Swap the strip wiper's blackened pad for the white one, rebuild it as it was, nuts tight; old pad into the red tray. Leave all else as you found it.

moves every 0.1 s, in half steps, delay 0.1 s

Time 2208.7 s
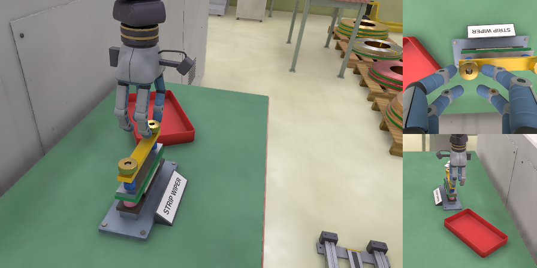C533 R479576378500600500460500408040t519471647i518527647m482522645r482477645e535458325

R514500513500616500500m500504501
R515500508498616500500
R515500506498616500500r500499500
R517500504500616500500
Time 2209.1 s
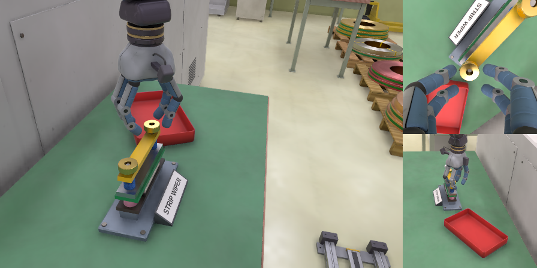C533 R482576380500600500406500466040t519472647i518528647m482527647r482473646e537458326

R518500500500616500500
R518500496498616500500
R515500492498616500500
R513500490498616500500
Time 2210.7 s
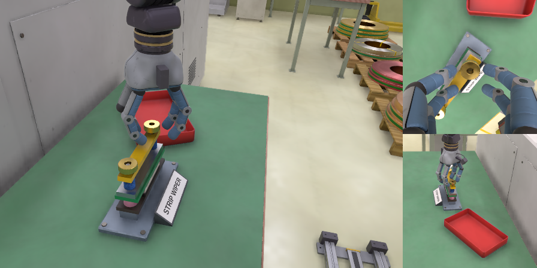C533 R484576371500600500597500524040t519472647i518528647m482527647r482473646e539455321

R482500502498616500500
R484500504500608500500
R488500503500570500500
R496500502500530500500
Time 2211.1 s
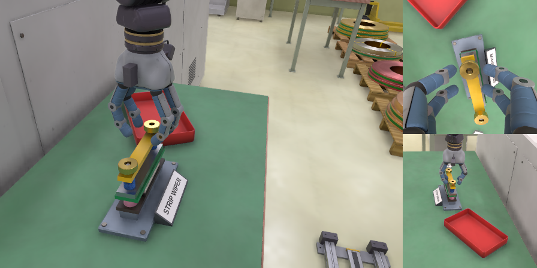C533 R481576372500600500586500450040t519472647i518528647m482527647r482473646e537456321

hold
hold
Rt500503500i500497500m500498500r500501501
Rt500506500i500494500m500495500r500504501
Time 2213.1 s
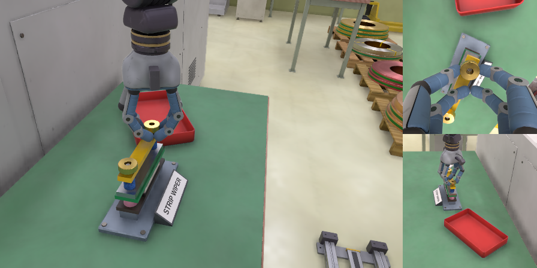C533 R485576372500600500590500544025t519480647i518521647m482509643r482491643e539455321

R514500513500380502500i500491497
R510500515502380502500t500505498
R508500515502382500500t500507498i500489497m500499500r500501500
R504500516502382500500i500489496m500498499r500502499
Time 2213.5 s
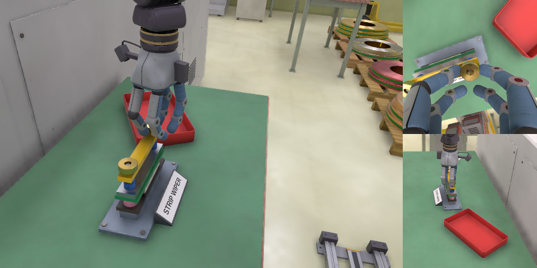C533 R488576375500600500529500596025t519480647i518521647m482513644r482487644e540455322

R500500518500380500500i500488496
R500500518500380500500t499508497i500487496m500498499r500502499
R496500517502382500500t499507498i500489497m500501500r500499500
R489500513502382500500t499506498i501491498m500503501r500498501
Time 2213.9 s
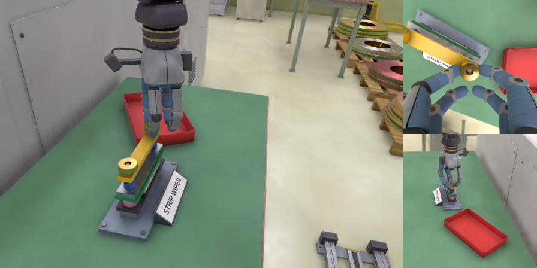C533 R487576378500600500449500586024t519480647i518521646m482511643r482489643e540456324

R487500514502380500500t499507498m500502501
R485500510500380500500t499504498i501494498m500504501r500496501
R483498508500382500500i501493498m500502501r500497501
R482500502500382500500t500504499i501494498m500503501
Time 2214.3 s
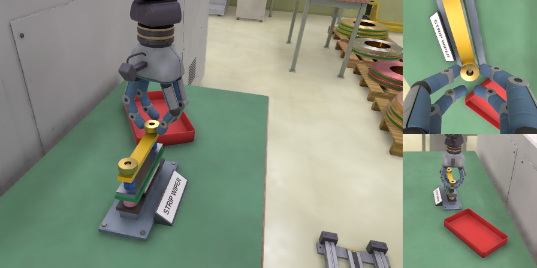C533 R484576380500600500402500521026t518479647i518521647m482514644r482486645e538458326

R482500498502382502500t500506498i501492497m500500501r500501500
R482500498502380502500t500508498i501491497m500497499r500503499
R483500492502380500500t500507498i501493498m500498499r500501499
R485500490502382500500t499508498i501492498m500498499r500501499
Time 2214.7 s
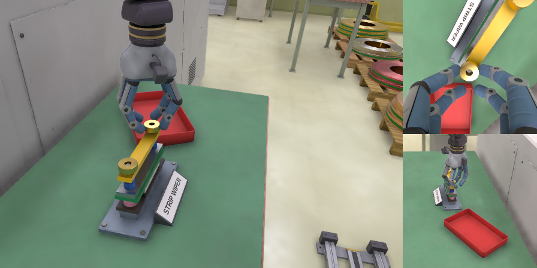C533 R481576380500600500413500450025t519479647i518520646m482514645r482487644e536458326

R488498485500382500500t499509497i501490497m500498499r500502499
R492498483500382500500t499507498i501493498m500501500r500499500
R492500483500382502500t499508497i501491497m500499500r500501500
R498500482502382502500t500507498i501493498m500501501r500499501
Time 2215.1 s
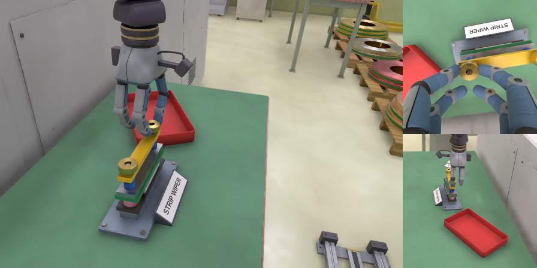C533 R479576376500600500488500401025t519479647i518520646m482513644r482487644e535458324

R500500482502384502500t499509497i501492498m500499500r500501500
R504500485500404500500t500507498i501493498m500501500r500499500
R503500490500430500500i501492498r500501500
R501500494500460500500t499509497i501490497m500498499r500502499
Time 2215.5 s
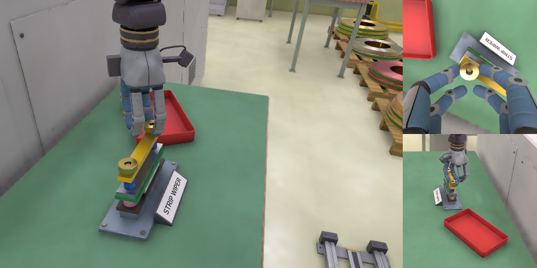C533 R479576374500600500552500415025t519479647i518520646m482513644r482487644e536457323

Rt499507498i501492498m500501500r500499500
Ri501493498
Rt500508497i501491497m500499500r500500501
Rt500506498i501493498r500501500
R500500500500506500500t500502500i500497500m500499500
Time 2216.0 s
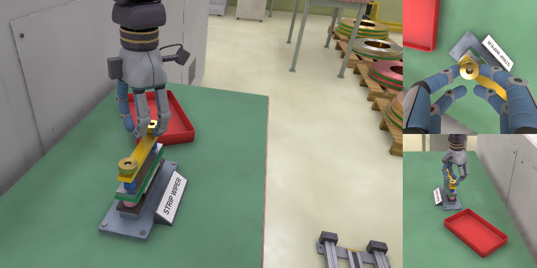C533 R480576373500600500558500418025t519480647i518520646m482513644r482487644e536457322

R500500500500514500500t500499500i500501500m500501500r500500499
R498500502500528500500m500502500r500499500
R497500506500544500500t500499500i500501500m500502500r500498500
R495500511500572500500i500502500m500502500r500497500
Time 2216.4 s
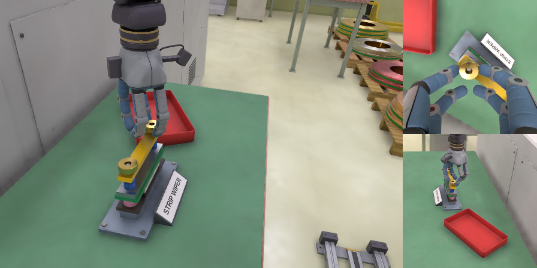C533 R479576374500600500546500411028t519477647i518521647m482513644r482488644e536457323

R498500514498596500500t500497500i500503500m500504500r500496500
R500500516498610500500t500494499i500507500m500510501r500490501
R502500518498612498500t500494499i500506500m500511502r500489502
R506500515500612498500t500497499i500504500m500510502r500490502
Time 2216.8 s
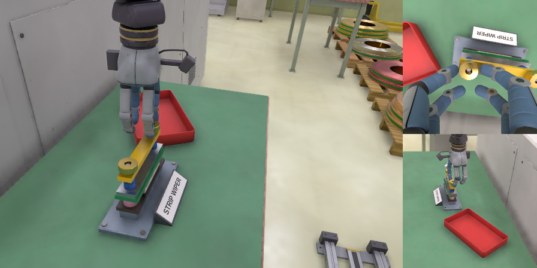C533 R479576377499600500481500402036t519473647i518526647m482519644r482481644e535458324

R510502515500612500500r500493502
R512500513500612500500t500501500m500504501
R513500511498612500500
R515500506498612500500
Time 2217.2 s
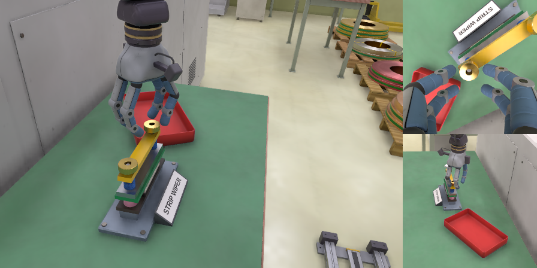C533 R480576379500600500423500436040t519472646i518528647m482527646r482473646e536458325

R517500504500612500500
R516502502500612500500
R518500498498612500500
R515500494498612500500
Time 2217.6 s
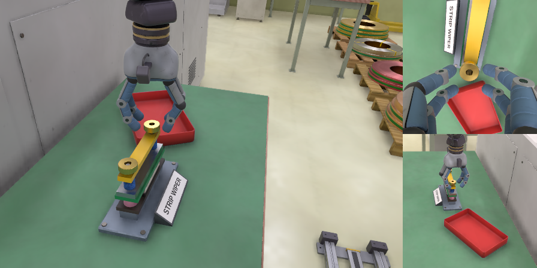C533 R484576380500600500402500519040t519472646i518528647m482528646r482473647e538457325

R515500492498612500500
R513500488500612500500
R511500489500604500500
R505500489498568498500
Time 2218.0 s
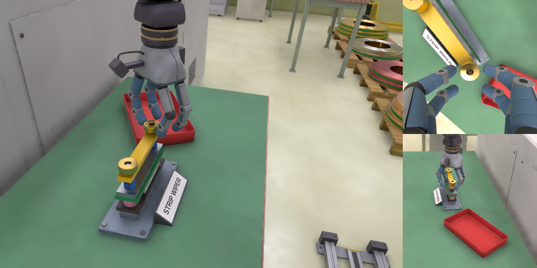C533 R487576378499600501444499583040t519472646i518528647m482528646r482473647e540456324

hold
R500500500500506500500
hold
hold
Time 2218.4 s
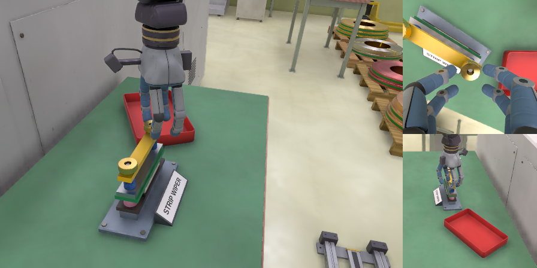C533 R487576377500600500462500593040t519472646i518528647m482528646r482473647e540456324

Rt500501500i500498500m500499500r500502500
Rt500505500i500494500m500495500r500505500
Rt500508500
Rt500504500i500494500m500495500r500505500
Rt500504500i500494500m500495500r500505500
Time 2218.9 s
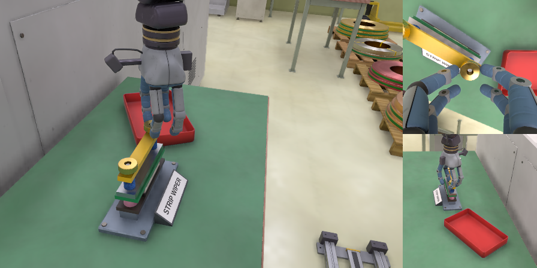C533 R488576377500600500462500593029t519478646i518523647m482523646r482477647e540456324

Rt499500500m500495500r500505500
Rt500502499i500496498m500497499r500503499
Rt500506498i500491496m500493497r500507497
Rt500510497i500485495m500489496r500511496
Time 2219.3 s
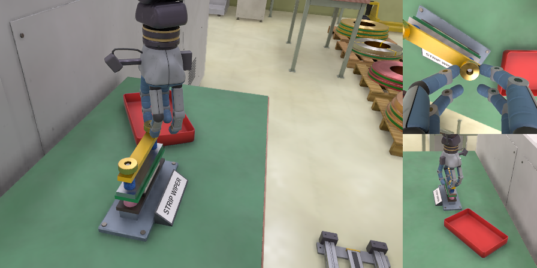C533 R487576378500600500462500593027t518479646i518521647m482518645r482482646e540456324

Rt500510497i500484495m500489496r500511496
R500498500500498500500t500511496i500483494m500491497r500509497
R500498500500490500500i500483494
R498500502500478500500t500511496
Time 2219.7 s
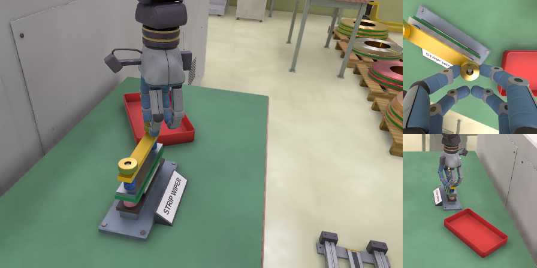C533 R487576378500600500460500592025t519480646i518521646m482507642r482493642e540456324

R497500506500458500500i500482494
R495498509500438500500m500498499r500502499
R491498509500414500500t500512497
R487500510502396500500
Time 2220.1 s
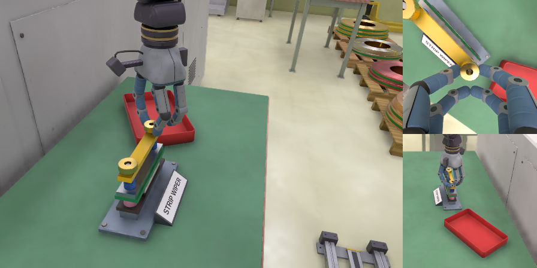C533 R487576379500600500433500574024t519480646i518520646m482507642r482493642e539456324

R485500506502386502500
R485500506500384502500
R485500506500384500500t498509497i500486495m500501501r500499501
R482500504502384500500t498507498i500490497m500504502r500496502
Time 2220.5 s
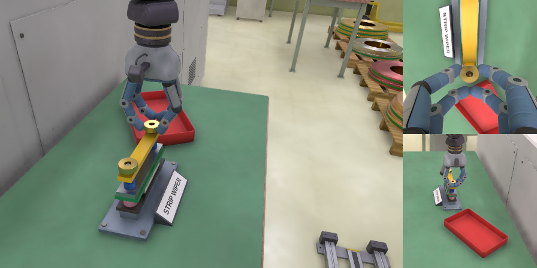C533 R483576380500600499400500496023t520481647i518519646m482507642r482493642e537458326

R482500498502384502500t498505498i500492498m500506503r500494503
R483500494502384502500t499505498i500494498m500506502r500494502
R485498492502384502500t499505498i501495499m500505502r500495502
R488500487502384500500
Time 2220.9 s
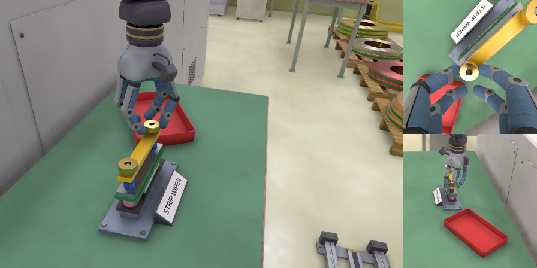C533 R480576379500600500434500425025t519479647i518520647m482513644r482487644e536458325

R492500483502384500500i501493498m500501500r500499500
R494500483500384500500t500508497i501490497m500497499r500503499
R500500482500384500500t500510497i501488496m500495498r500505498
R500500482500388500500t500512496i501486495m500493497r500507497
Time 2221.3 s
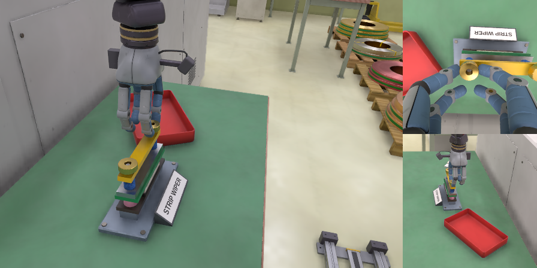C533 R479576376500600500509500400024t519479647i518520647m482512644r482488644e535458324

R504498485502406500500t499510497i501488496m500496499r500504499
R503500490500430500500t499511496i501487495m500497499r500503499
R501500494500460502500i501485495m500498499r500502499
R502500498t499509497i501488496m500501500r500499500
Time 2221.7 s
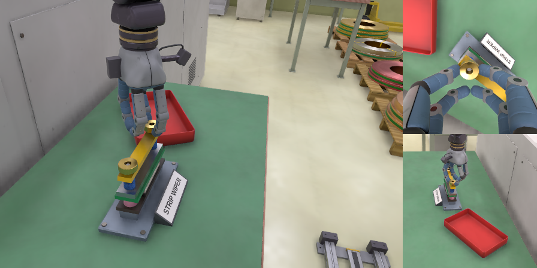C533 R479576373500600500555500417024t519480647i518520647m482508643r482492643e536457322

Rt500507497i501491497m500504501r500496501
R500500500t500508497i501490497m500503501r500497501
Rt500507498i501492498m500501501r500499501
R500500500500504500500t500503499i500497499m500498499r500502499
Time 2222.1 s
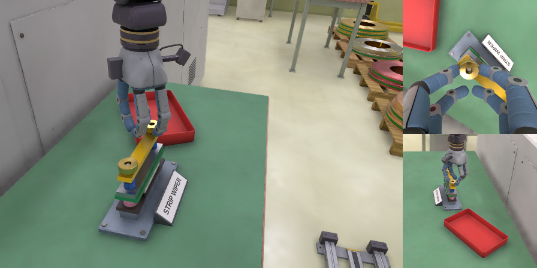C533 R480576373499600500558500418024t519479646i518520647m482511643r482490643e536457322

R498500502500512500500t499500500i500501500m500498499r500502499
R498500504500528498500m500499499r500501499
R497500506500546498500t500499500i500501500m500501500r500499500
R497500510500574500500t500499500i500501500m500502500r500498500
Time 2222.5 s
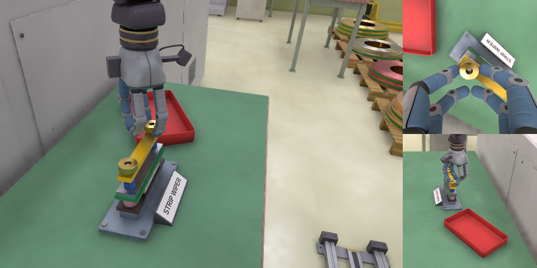C533 R479576374500600500542500409028t518478647i518522647m482509642r482491642e536457323

R498500514498598500500t500497500i500503500m500504501r500496501
R500500516498612500500t500493500i500506500m500511502r500489502
R502500518500616500500m500514503r500485503
R506500517500616500500t500497500m500513503r500486503
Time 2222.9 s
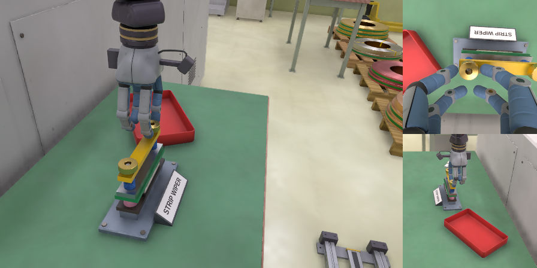C533 R479576377500600500480500402036t518473647i518525647m482515644r482485644e535458324

R510502515498616500500m500509502r500490502
R514502513498616500500m500505501
R515500510500616500500m500503501
R515500506500616498500
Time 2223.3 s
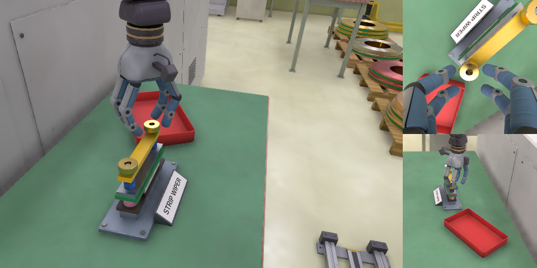C533 R481576380500600500415500448040t518471647i518528647m482526646r482473646e536458326

R516500502498616500500
R518500500498616500500m500501500
R518498498500616500500
R515500494500616498500
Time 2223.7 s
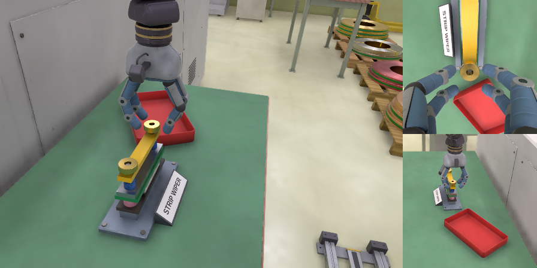C533 R485576380500600500407500536040t518471647i518528647m482528647r482473646e538457325

R515500488498616500500
R511500487498616500500
R508500485500616500500
R506502483500616500500
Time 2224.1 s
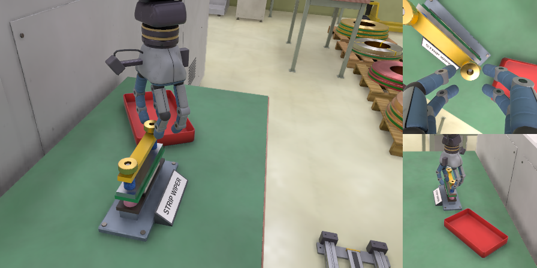C533 R487576377500600500462500592040t518471647i518528647m482528647r482473646e540456324

R504500481498616500500
R498500482498616500500
R494500485498616500500
R492500485500616500500
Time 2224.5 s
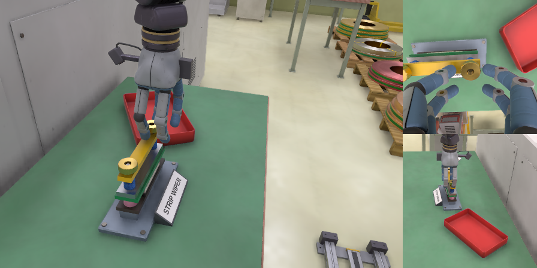C533 R487576374500600500541500591040t518471647i518528647m482528647r482473646e540455322

R488500487500616498500
R486500487498616498500
R485502492498616500500
R483500496500616500500
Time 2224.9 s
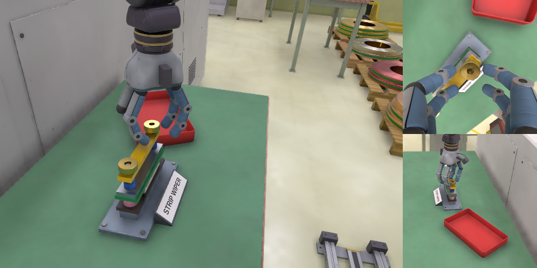C533 R485576371500600500594500533040t518471647i518528647m482528647r482473646e539455321

R482500498500616500500
R482500502498616500500
R484500504498608500500
R491500505500570500500
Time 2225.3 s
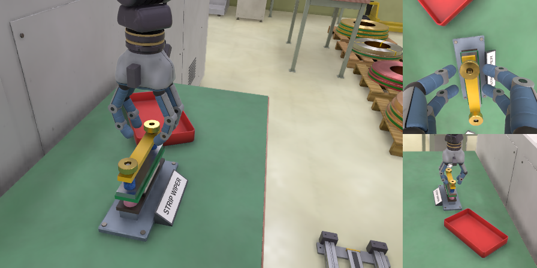C533 R482576372500600500593500464040t518471647i518528647m482528647r482473646e538456321

R496500502500530500500
hold
hold
Rt500502500i500497500m500498500r500501501
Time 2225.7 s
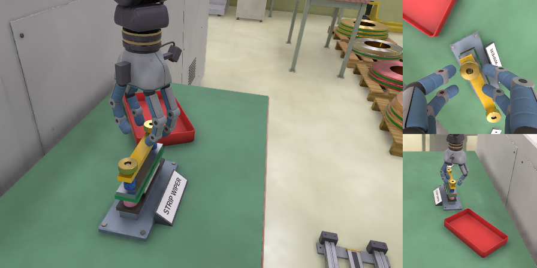C533 R481576372500600500583500444040t518472647i518527647m482528647r482473646e537456322

Rt500505500i500494500m500495500r500504501
Rt500506500r500504500
Rt500505500i500494500m500495500r500506500
Rt500505500i500495500m500495500r500506500
Rt500505500m500495500r500505500
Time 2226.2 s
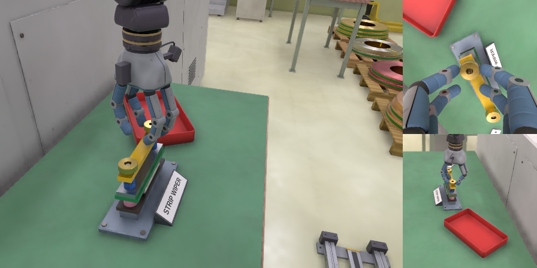C533 R481576372500600500583500445028t518478647i518522647m482523647r482477647e537456322

Rt500503499i500495498m500497499r500503499
Rt500507497i500489496m500492497r500508497
Rt500511496i500483494m500487495r500513495
Rt500511496i500482493m500487495r500513495
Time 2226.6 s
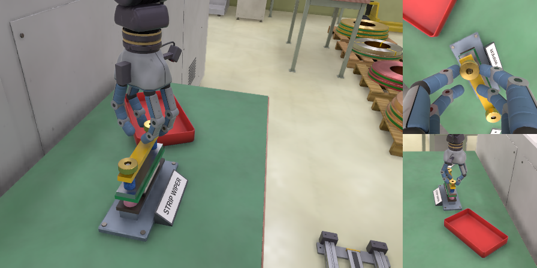C533 R481576372500600500583500445025t518479647i518521647m482516645r482484645e537456322

R500500500500498500500t500513496i500481493m500490497r500510496
R502500498500490500500i500481493r500505498
R502500498500478500500
R506498497500460500500t500511496i500483494m500499500r500501500
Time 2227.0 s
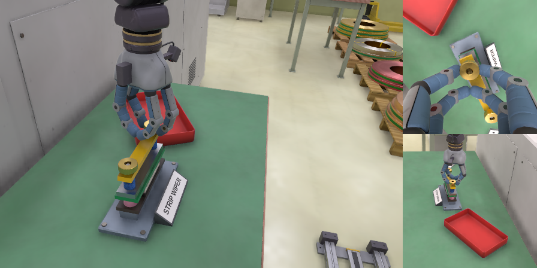C533 R481576372500600500587500451024t519480647i518520647m482507642r482493642e537456322

R510500497502440500500t500510497i500485496m500501501r500499501
R514500496502414500500t499508497i500487496m500503501r500497501
R516498498502394500500t499507498i500489497m500504502r500497502
R516498502500384500500t499507498i500490497m500505502r500496502
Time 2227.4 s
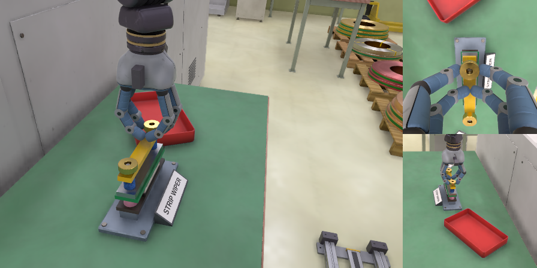C533 R484576371500600500600500504024t519480647i518520647m482509643r482491643e538455321

R517500506500380500500t500506498m500505501r500496501
R515500510500380500500t500505498i500491497m500504501r500496501
R514500513502380502500
R510500515502382502500t499507498i500488497m500499500r500501500
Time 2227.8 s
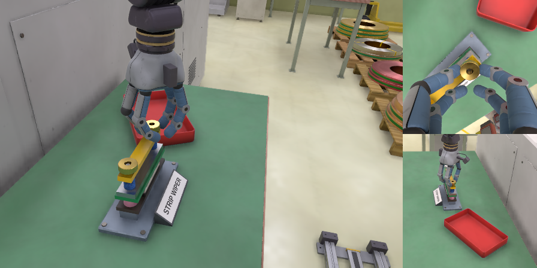C533 R486576373500600500572500569025t519480647i518521647m482513644r482487644e540455321

R506500515502382500500t499510497i500483495m500494498r500506498
R502500518500382500500t499512496i500481493m500491496r500509496
R500500518500380500500t500511496i500482493m500493497r500507497
R500500516500380500500t500509497i501485495m500499500r500501500
